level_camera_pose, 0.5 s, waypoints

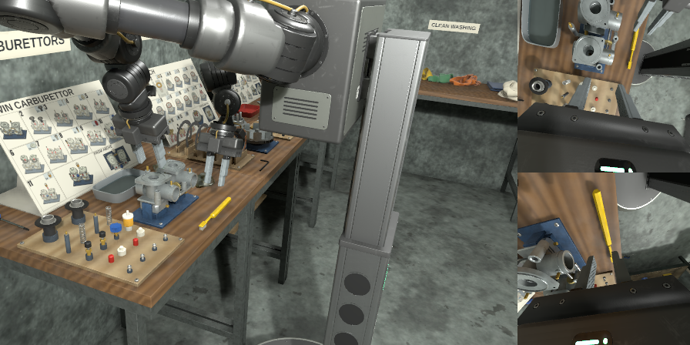R -88 482 1042, -11 95 -29, 94 0 -35, 30. L -225 381 920, 13 94 32, 93 0 -38, 46. Base. Camera 1428, 3 40 92, 100 -6 0
R478620511489595471594500465030 L444595480513594532593500462046 B500500500

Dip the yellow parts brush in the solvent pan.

R480634509490595471594500465030
